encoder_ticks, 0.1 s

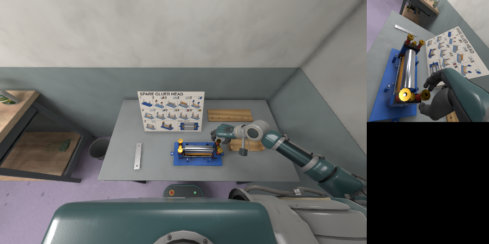R joints 0 65 -29 117 73 -46 -35, 370 -200 164, 0 -1 -100, 46 89 -1, 34, tips 15 22 124, 24 72 125, 6 72 126, -10 40 66, -21 39 59. Torso joints 892. Base. Head 0 60. Camera 119 -6 797, 50 0 -86, 0 -100 0
2048,2787,1713,3378,2883,1522,1654,34,15,22,124,24,72,125,6,72,126,-10,40,66,-21,39,59,892,0,0,2048,2047,2726

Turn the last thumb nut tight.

2175,2742,1653,3284,3067,1335,1284,33,15,22,124,24,71,126,6,70,126,-10,40,66,-21,39,59,892,0,0,2048,2047,2726
